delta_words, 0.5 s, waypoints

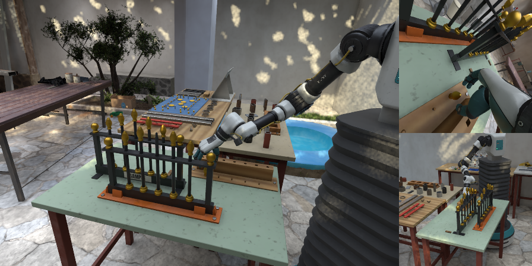R 52 512 908, -5 98 20, -96 1 -27, 49, tips 15 15 124, 24 79 125, 6 79 125, -10 40 66, -21 39 60. Base. Camera 585, 1 38 93, 100 -4 0

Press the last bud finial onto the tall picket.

R down 30 near 1 tipaway 0 close 17t500507500i500490500m500491500l499500499
